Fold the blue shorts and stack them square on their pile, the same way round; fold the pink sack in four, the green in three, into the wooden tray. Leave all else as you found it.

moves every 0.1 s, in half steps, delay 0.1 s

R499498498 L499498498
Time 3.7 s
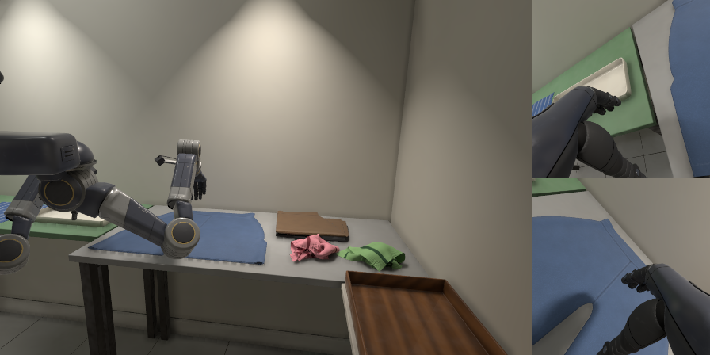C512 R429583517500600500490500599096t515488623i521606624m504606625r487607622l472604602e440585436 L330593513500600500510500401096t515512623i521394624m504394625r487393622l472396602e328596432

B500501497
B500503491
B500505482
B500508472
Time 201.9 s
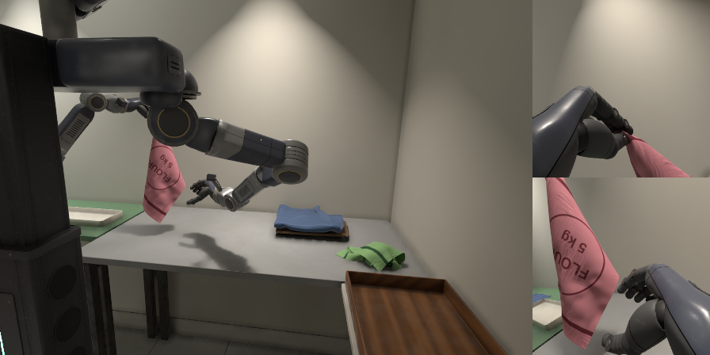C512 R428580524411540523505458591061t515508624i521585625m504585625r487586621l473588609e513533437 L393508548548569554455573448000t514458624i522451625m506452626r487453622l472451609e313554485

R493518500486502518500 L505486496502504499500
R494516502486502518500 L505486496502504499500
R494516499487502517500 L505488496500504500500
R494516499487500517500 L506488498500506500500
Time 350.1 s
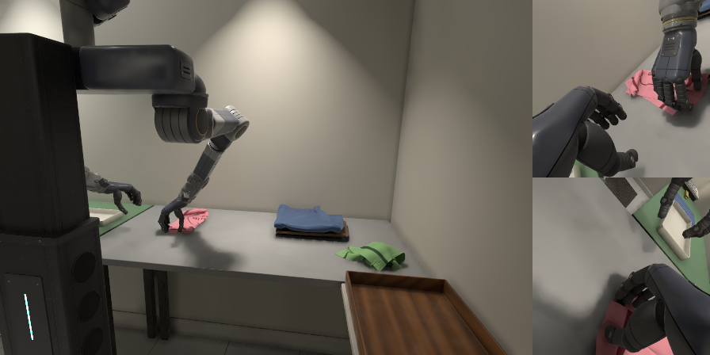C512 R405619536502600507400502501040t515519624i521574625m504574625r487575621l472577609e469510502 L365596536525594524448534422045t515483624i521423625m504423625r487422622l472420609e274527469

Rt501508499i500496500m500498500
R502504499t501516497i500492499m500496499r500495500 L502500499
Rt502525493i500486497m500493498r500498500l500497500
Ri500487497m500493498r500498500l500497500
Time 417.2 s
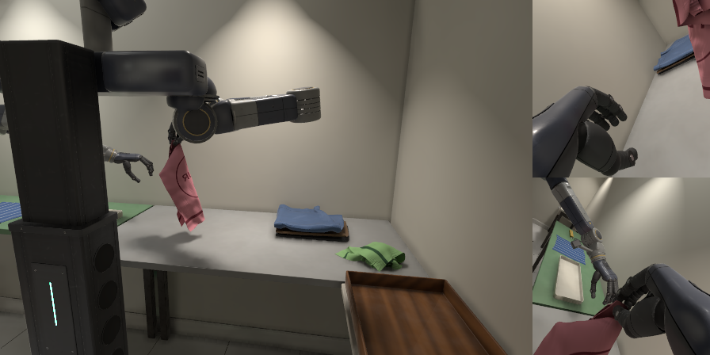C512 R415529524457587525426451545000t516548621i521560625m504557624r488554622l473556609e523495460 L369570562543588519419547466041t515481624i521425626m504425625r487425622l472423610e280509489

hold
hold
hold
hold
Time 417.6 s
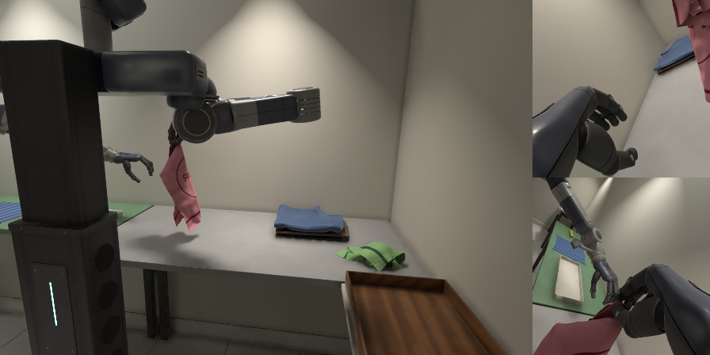C512 R415529524457587525426451545000t516548621i521560625m504557624r488554622l473556609e523495460 L369570562543588519419547466041t515481624i521425626m504425625r487425622l472423610e280509489

hold
hold
hold
hold
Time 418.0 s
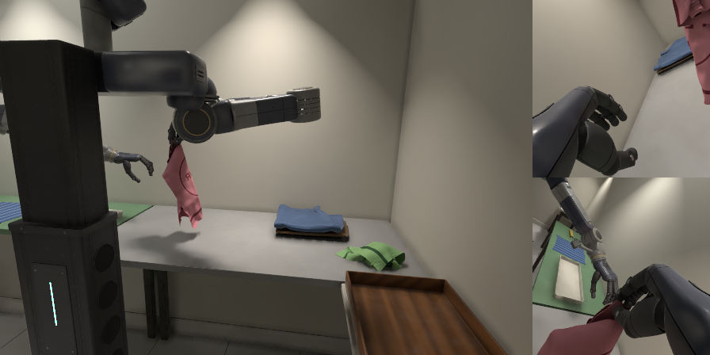C512 R415529524457587525426451545000t516548621i521560625m504557624r488554622l473556609e523495460 L369570562543588519419547466041t515481624i521425626m504425625r487425622l472423610e280509489

hold
hold
hold
hold
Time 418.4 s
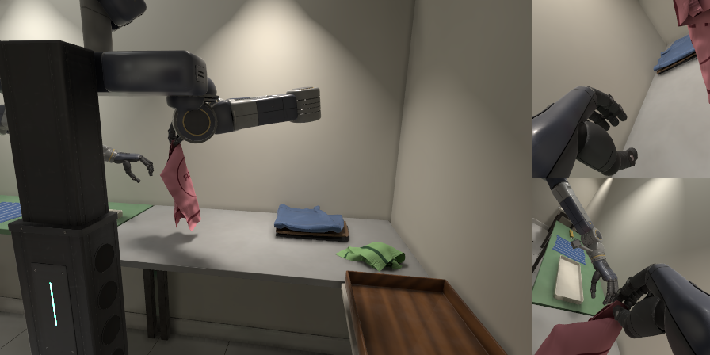C512 R415529524457587525426451545000t516548621i521560625m504557624r488554622l473556609e523495460 L369570562543588519419547466041t515481624i521425626m504425625r487425622l472423610e280509489

hold
hold
hold
hold
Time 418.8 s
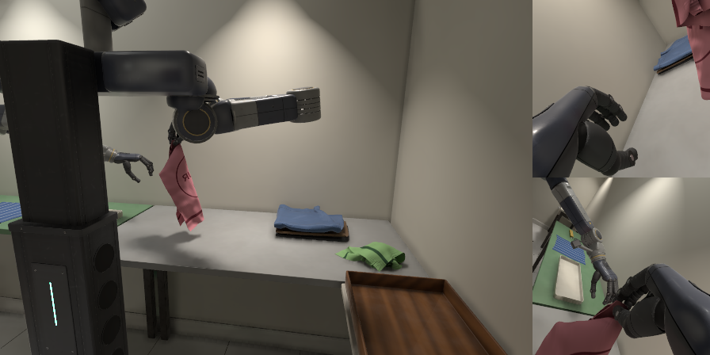C512 R415529524457587525426451545000t516548621i521560625m504557624r488554622l473556609e523495460 L369570562543588519419547466041t515481624i521425626m504425625r487425622l472423610e280509489

hold
hold
hold
hold
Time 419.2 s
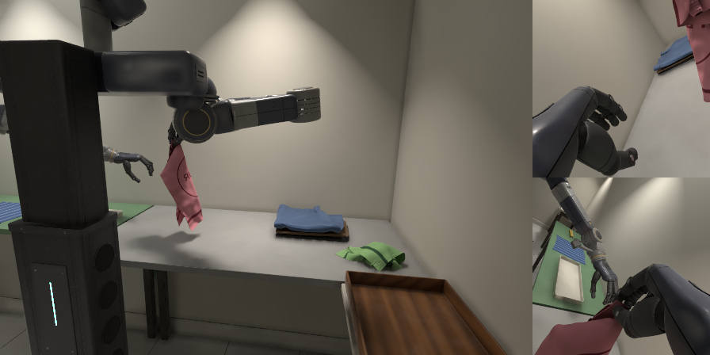C512 R415529524457587525426451545000t516548621i521560625m504557624r488554622l473556609e523495460 L369570562543588519419547466041t515481624i521425626m504425625r487425622l472423610e280509489

hold
hold
hold
hold
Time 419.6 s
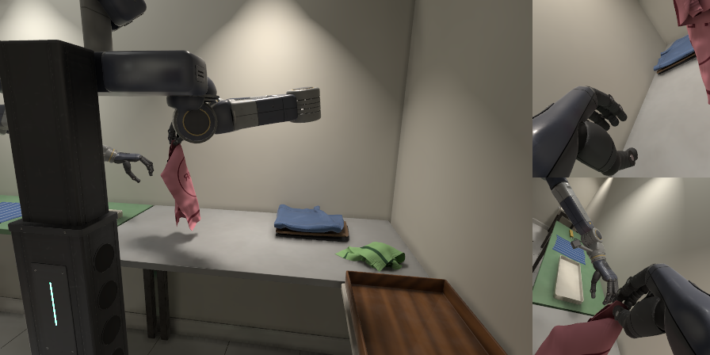C512 R415529524457587525426451545000t516548621i521560625m504557624r488554622l473556609e523495460 L369570562543588519419547466041t515481624i521425626m504425625r487425622l472423610e280509489

hold
hold
hold
hold
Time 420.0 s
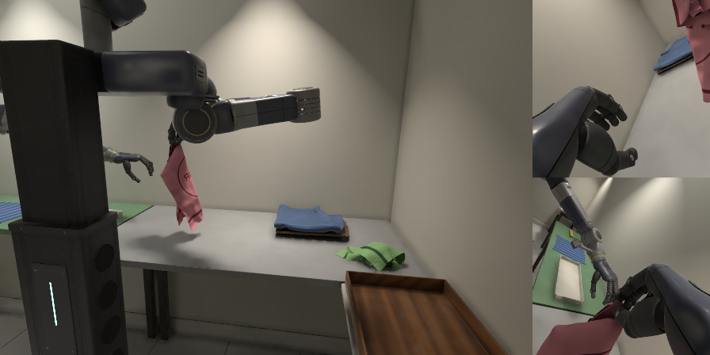C512 R415529524457587525426451545000t516548621i521560625m504557624r488554622l473556609e523495460 L369570562543588519419547466041t515481624i521425626m504425625r487425622l472423610e280509489

hold
hold
hold
hold
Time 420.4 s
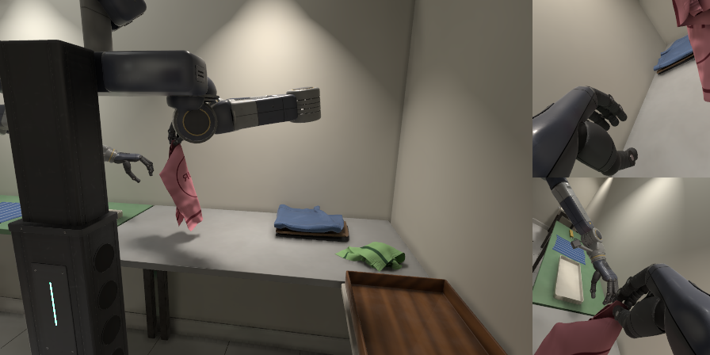C512 R415529524457587525426451545000t516548621i521560625m504557624r488554622l473556609e523495460 L369570562543588519419547466041t515481624i521425626m504425625r487425622l472423610e280509489

hold
hold
hold
hold
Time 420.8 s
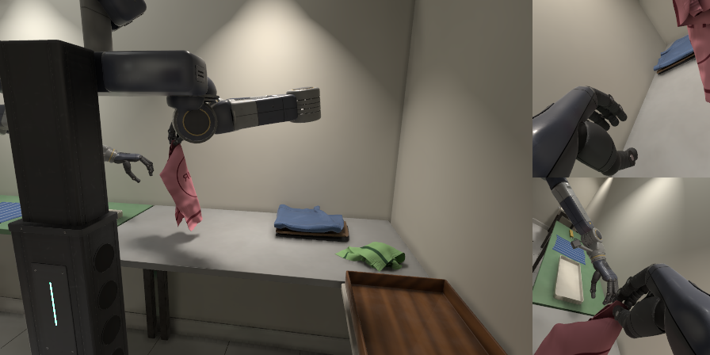C512 R415529524457587525426451545000t516548621i521560625m504557624r488554622l473556609e523495460 L369570562543588519419547466041t515481624i521425626m504425625r487425622l472423610e280509489

hold
hold
hold
hold
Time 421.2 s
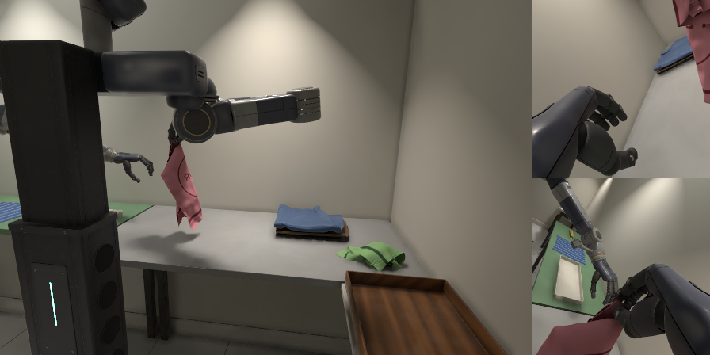C512 R415529524457587525426451545000t516548621i521560625m504557624r488554622l473556609e523495460 L369570562543588519419547466041t515481624i521425626m504425625r487425622l472423610e280509489

hold
hold
hold
hold
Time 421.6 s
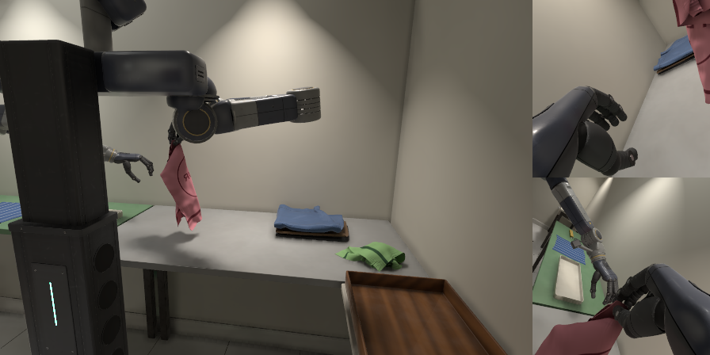C512 R415529524457587525426451545000t516548621i521560625m504557624r488554622l473556609e523495460 L369570562543588519419547466041t515481624i521425626m504425625r487425622l472423610e280509489

hold
hold
hold
hold
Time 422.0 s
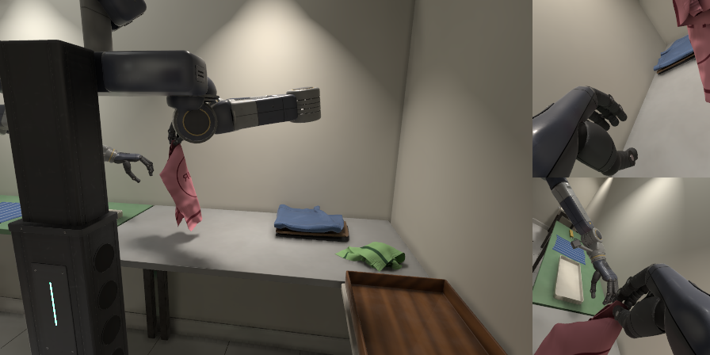C512 R415529524457587525426451545000t516548621i521560625m504557624r488554622l473556609e523495460 L369570562543588519419547466041t515481624i521425626m504425625r487425622l472423610e280509489

hold
hold
hold
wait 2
Re501516504
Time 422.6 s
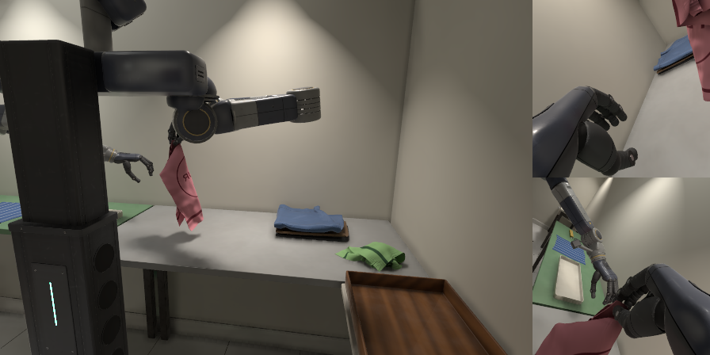C512 R415529524457587525426451545000t516548621i521560625m504557624r488554622l473556609e523495460 L369570562543588519419547466041t515481624i521425626m504425625r487425622l472423610e280509489

Re504532505
Re501542509
hold
hold
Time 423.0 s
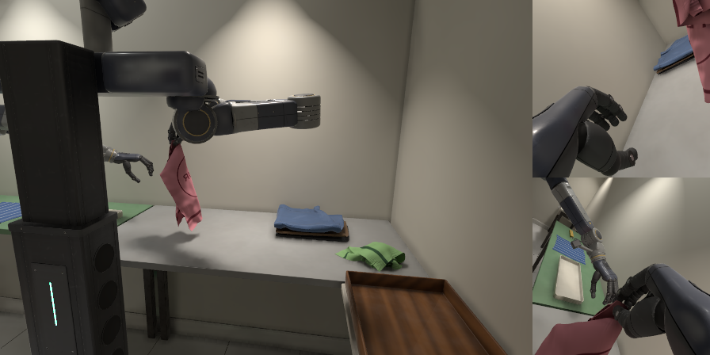C512 R415529524457587525426450545000t516548621i521560625m504557624r488554622l473556609e524502461 L369569562543588519419547466041t515481624i521425626m504425625r487425622l472423610e280509489

hold
hold
B498500500
B489500500
B473500500
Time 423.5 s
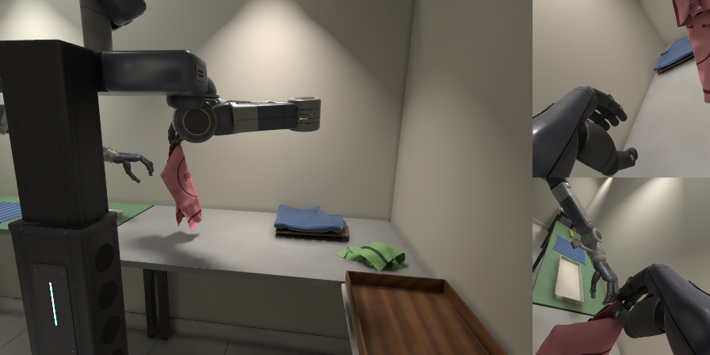C512 R415530523457587525426451545000t516548621i521560625m504557624r488554622l473556609e524501459 L368570562543588518419547465041t515481624i521425626m504425625r487425622l472423610e280509488

B458500500
B450500500
B449500500
B455500500
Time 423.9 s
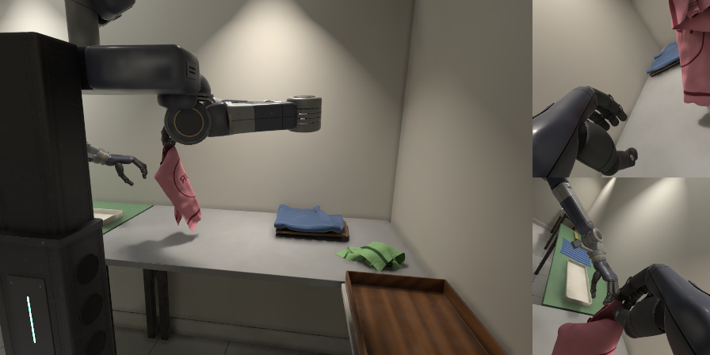C512 R412529504458587526425450544000t516548621i521560625m504557624r488554622l473556609e520501439 L365569542543588519419547466041t515481624i521425626m504425625r487425622l472423610e276509467

B468500500
B485500500
hold
hold
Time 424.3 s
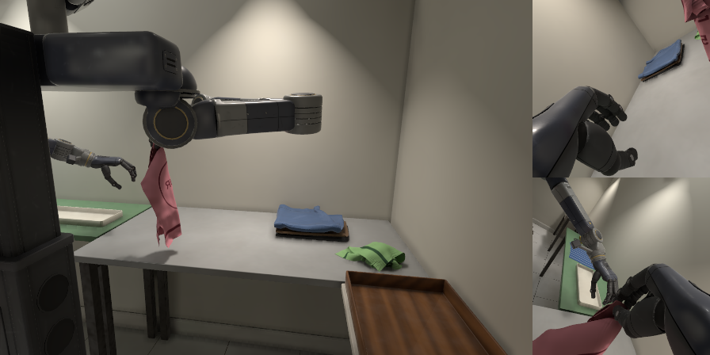C512 R410529492458587526426450545000t516548621i521560625m504557624r488554622l473556609e519502431 L364569530543588519419547466041t515481624i521425626m504425625r487425622l472423610e276509459

hold
hold
hold
hold
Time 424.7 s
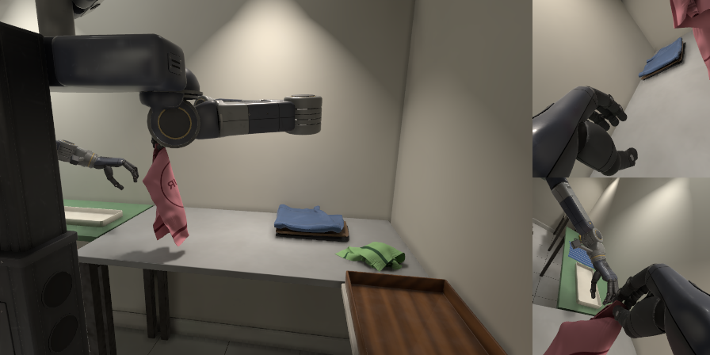C512 R410530494457587525426451545000t516548621i521560625m504557624r488554622l473556609e519501431 L364570533543588518419547465041t515481624i521425626m504425625r487425622l472423610e275509459

hold
hold
hold
hold
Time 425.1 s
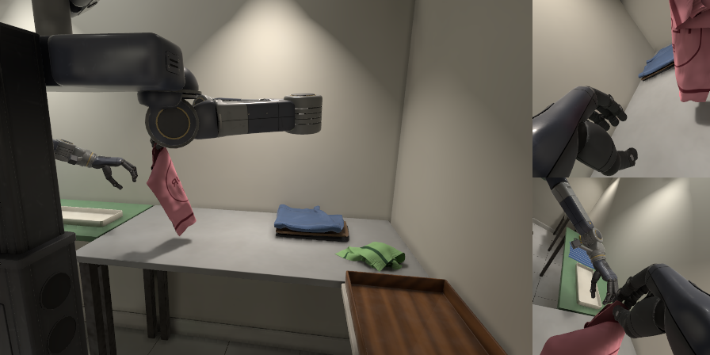C512 R410530494458587525426451545000t516548621i521560625m504557624r488554622l473556609e519502431 L364570532543588519419547465041t515481624i521425626m504425625r487425622l472423610e276509459

hold
hold
hold
hold
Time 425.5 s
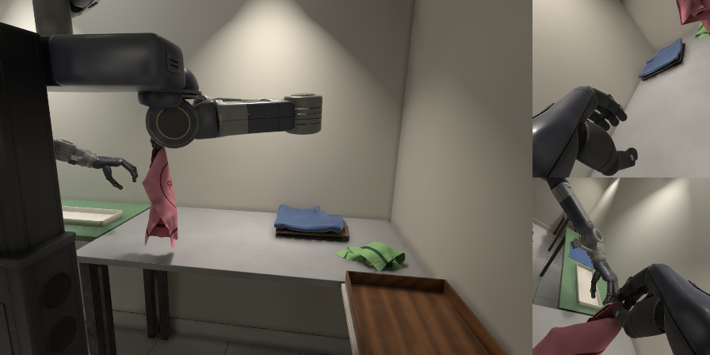C512 R410529493458587525426451545000t516548621i521560625m504557624r488554622l473556609e519501431 L364569532543588519419547466041t515481624i521425626m504425625r487425622l472423610e275509459

hold
hold
hold
hold
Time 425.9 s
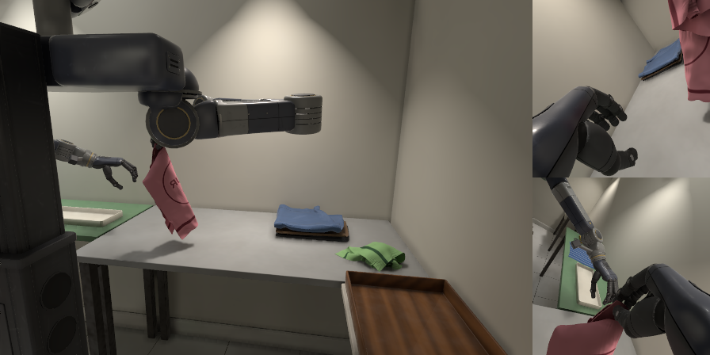C512 R410530494458587525426451545000t516548621i521560625m504557624r488554622l473556609e519501431 L364570532543588519419547466041t515481624i521425626m504425625r487425622l472423610e275509459

hold
hold
hold
hold
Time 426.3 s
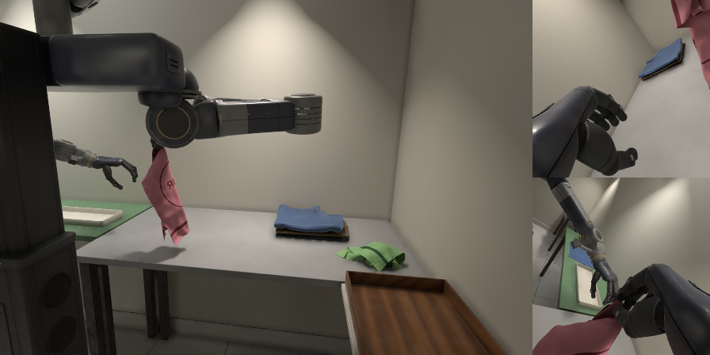C512 R410529494458587525426451545000t516548621i521560625m504557624r488554622l473556609e519501431 L364570532543588519419547466041t515481624i521425626m504425625r487425622l472423610e275509459

hold
hold
hold
hold
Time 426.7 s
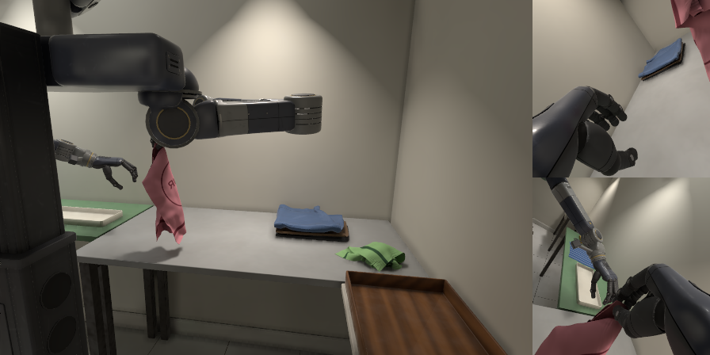C512 R410529494458587525426451545000t516548621i521560625m504557624r488554622l473556609e519501431 L364570532543588519419547466041t515481624i521425626m504425625r487425622l472423610e275509459

hold
hold
hold
hold
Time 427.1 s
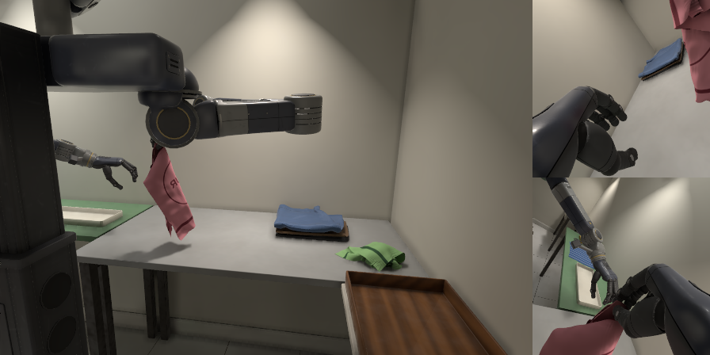C512 R410529494458587525426451545000t516548621i521560625m504557624r488554622l473556609e519501431 L364570532543588519419547466041t515481624i521425626m504425625r487425622l472423610e275509459

hold
hold
hold
hold
